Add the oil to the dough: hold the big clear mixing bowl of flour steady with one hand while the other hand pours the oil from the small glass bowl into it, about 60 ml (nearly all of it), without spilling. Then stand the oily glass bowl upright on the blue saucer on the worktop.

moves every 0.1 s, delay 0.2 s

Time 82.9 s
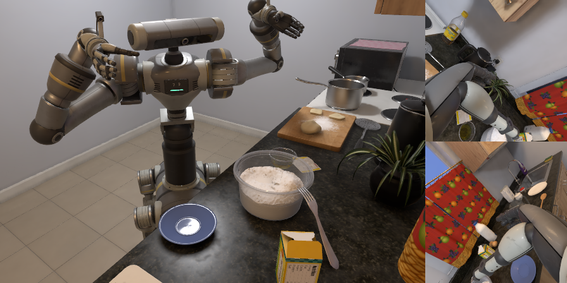C527 R446537431594514468467508406080t513490603i518589604m503590605r489590602l476588586e370596454 L563526515494511401406467502081t513510603i518411604m503411605r489410602l476412586e570577598

hold
Lt500501500i500498500
Lt500507497i500492496m500495498r500498499
Lt500514493i500488493m500490494r500492496l499496497
Lt499517489i500483489m500483488r500488493l499491493
Lt500515488i500484488m500487490r500482488l498485486
Lt500508493m500491493r500487490l499487488
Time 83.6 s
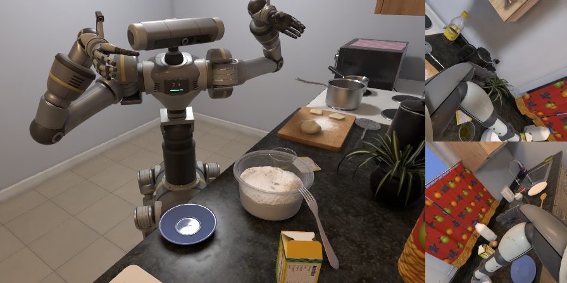C527 R446537431594514468467508406080t513490603i518589604m503590605r489590602l476588586e370596454 L563526515494511401406467502081t512525596i518399599m503398597r489401597l476408583e570577598

Lt501504496m500494495l499491491
Lt500501498i500497496m500496497r500497497
Lt500500499i500501500m500499500r500501500
R504502500499499502500t500503501i500497501m500496500r500496500l500497501 L503502494501502499500t500497503i500505504m500504504r500505504l501503503
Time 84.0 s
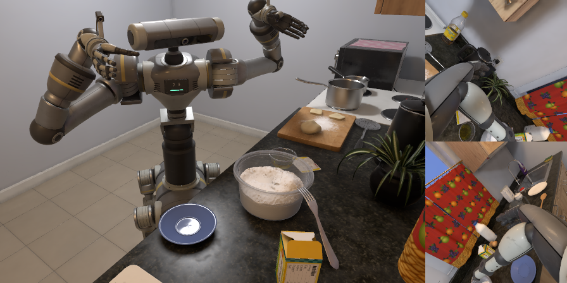C527 R446537431594514468467508406080t513490603i518589604m503590605r489590602l476588586e370596454 L563526515494511401406467502081t513531590i518391591m503390591r489390589l475398573e570577598

R510506500497497504500t500507501i500493501m500493500r500493500l500495503 L506504484503504497500t500496504i500504504
R517510499494494507500t500510501i500490501m500490500r500490500l500493504 L511508473505507494500t500496504i500504503m500505504r500505504
R522513499492492509500t500511500i500489500m500489500r500490500l500494503 L513512465506510492500t500497503i500503503m500504503
R526515500491492511500t500511500i500490500m500489500r500489500l501494503 L513516463507512491500t500497502i500503502
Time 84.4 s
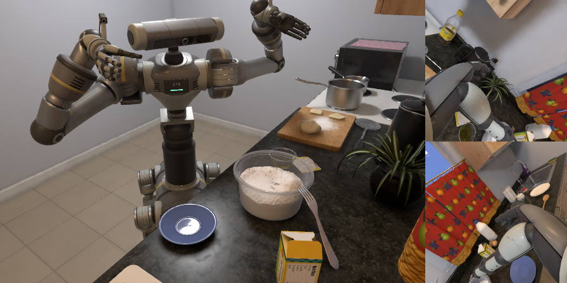C527 R451541431594520473473500404070t513498605i518580606m503581605r490581602l476582589e371597453 L566529506487517402404473508081t513527593i518395594m503395596r489395593l476402578e573577595

R529516500490491512500t500511500i500490500m500489500r500489500l501493502 L512519464507513491500
R529517500490490512500t500506500i500497500m500498500r500494500l500492502 L510522467508514491500t500498501i500503502m500502501
R529517500490490512500t501519498i500491499m500495499r500495500l500493501 L507524471508514490500t500493504i500505503m500503501
R529517500490490512500t500502500i500499500m500498500r500499500l499501499 L505526475508513490500t500499500i500501500m500501500
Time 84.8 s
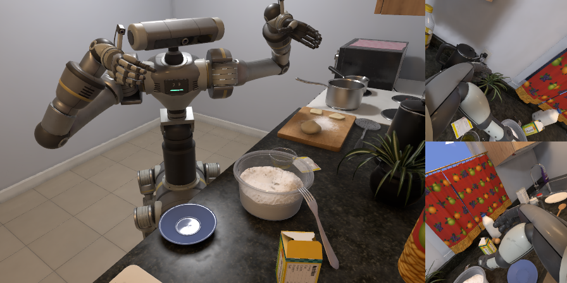C527 R462547431593531481486484402049t513509605i518570606m503571605r490570602l478573592e375599452 L570536493473529408404483523081t513524595i518398596m503397597r489396594l477402578e577578590

R530517500490490512500t500505500i500496500m500497500r500498500l499500499 L503527479508513490500t500501499i500498498m500499499e503504496
R530517500490491512500t499494500i500501500m500498500l499501498 L501529482508513490500i500497498e502504497
R530517500490491513500t500496500m500499500l499502499 L500531484508513490500i500498499e501504498
R530517500490490513500l501498499 L498532487508513490500
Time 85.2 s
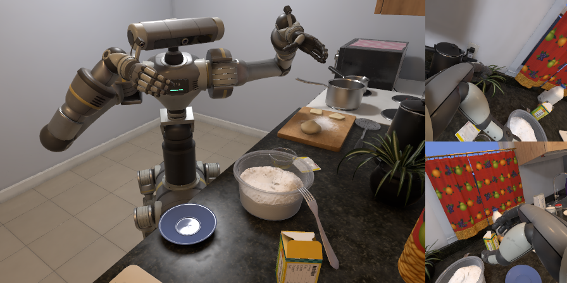C527 R476556431587547489507466406041t513514604i518567605m503568605r490568602l477568593e380600450 L571551483460547422410494543081t512523596i518398596m503398597r489396594l476402578e578580588

R530517501490490512500l500501499 L497533489508514490500
R529517501490490512500 L496534491508514490500
R530516500489490512500 L495535493508513490500
R530517500490491512500 L492537496508513490500e499502501
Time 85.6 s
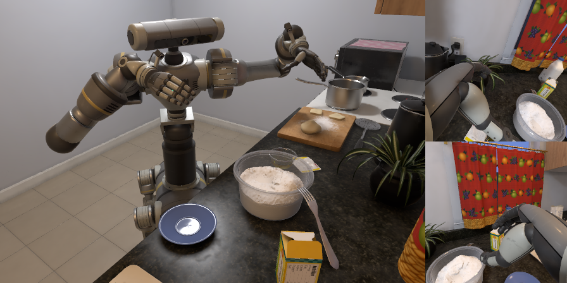C527 R489564432578562493528456415044t513511604i518567605m503568605r490568602l477569592e387599447 L570566479453562437420501560081t512523596i518398596m503397597r489396594l476402577e577581589

R529518501490491512500e520497493 L490539500508514490500e497503503
R529519501490490512500e520498493 L490539501508514490500e497501504
R528520500490490512500 L491539500509513490500e500499500
R527521499490490512500 L493537495509513490500
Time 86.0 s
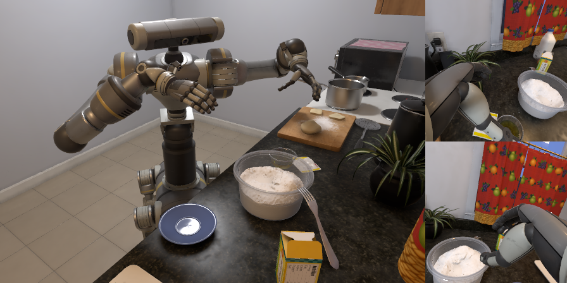C527 R500571432568573493545451426044t513511604i518567605m503568605r490568602l477570592e395598444 L566581479452574453433504574081t512523596i518398596m503397597r489396594l476402577e576581590

R526523500490491513500 L496535492508513490500
R523524500490491512500 L499533489508513491500
R519525499490491511500 L500531489508513491500
R514522498492492509500 L499527491506510492500
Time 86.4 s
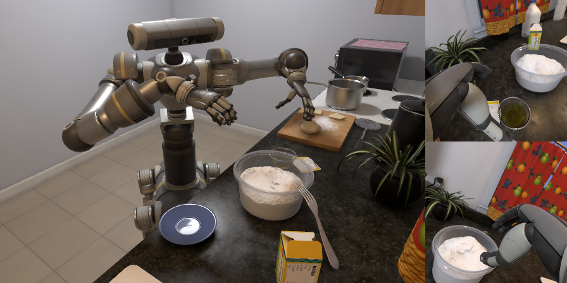C527 R511581432555583490564451441044t513511604i518567605m503568605r490568602l477570592e402595442 L564597477456586472449502586081t512523596i518398596m503397597r489396594l476402577e580578586

R509519499494494508500 L499523494503506495500e506500490
R505512500496497505500 L500516497502503498500
L500507499501501499500
R500502500
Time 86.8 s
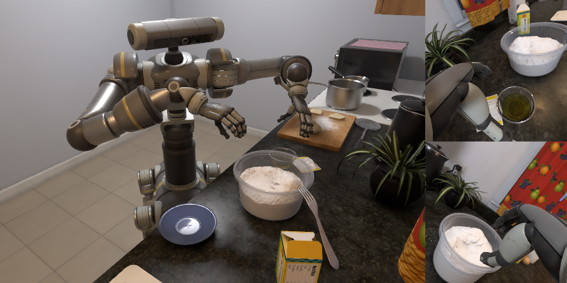C527 R515589431546588486575453452044t513511604i518567605m503568605r490568602l477570592e405594441 L564607474461590483459500591081t512523596i518398596m503397597r489396594l476402577e583577581

hold
hold
R501504499499499501500 L499505497
R503512498498497503500 L496512491
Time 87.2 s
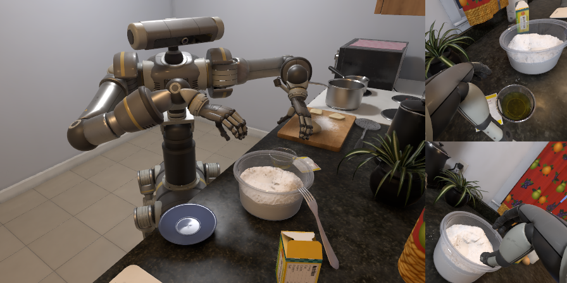C527 R515590431546588486575454452044t513511604i518567605m503568605r490568602l477570592e405594441 L564607474461591483459500591081t512523596i518398596m503397597r489396594l476402577e583577581

R505519497497497504500 L492521486
R506524497496496505500 L490527484
R506527497496496505500 L490529486
R505527498497497504500 L491529490
